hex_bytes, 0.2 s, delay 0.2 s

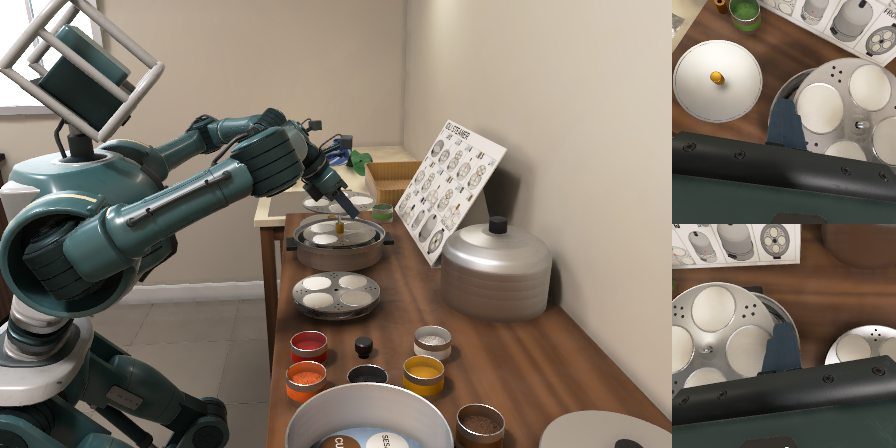R 28 355 1074, 59 79 19, 32 0 -95, 0. L -31 354 1249, 58 79 21, 32 1 -95, 0. Base. Camera 1315, -1 34 94, 100 2 0

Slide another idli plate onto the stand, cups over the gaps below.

7867F98A1800800800FFF7708008A3800800800FFF800800800
